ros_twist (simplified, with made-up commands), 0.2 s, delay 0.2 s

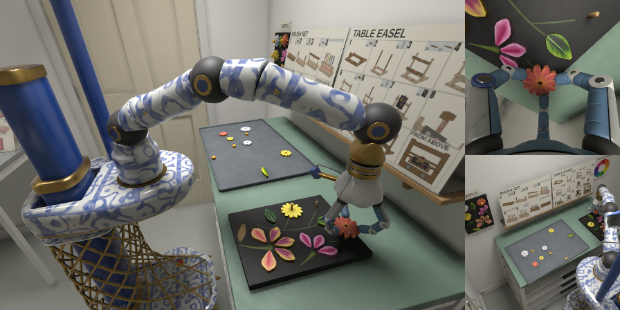R 571 -360 62, 0 0 -100, 98 18 -1, 46, tips 0 -35 139, 23 17 134, -23 17 134. Base. Camera 260 -673 470, 14 86 -49, 98 -20 -6

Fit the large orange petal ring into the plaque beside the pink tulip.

twist: {linear: {x: -0.002, y: -0.003, z: -0.006}, angular: {x: 0.00, y: 0.00, z: 0.00}}
gripper: {position: 0.031}
thumb: {thumb_x: 0.000, thumb_y: 0.000, thumb_z: 0.000}
index: {index_x: 0.000, index_y: 0.000, index_z: 0.000}
middle: {middle_x: 0.000, middle_y: 0.000, middle_z: 0.000}
cmd_vel: {linear: {x: 0.000, y: 0.000}, angular: {z: 0.00}}
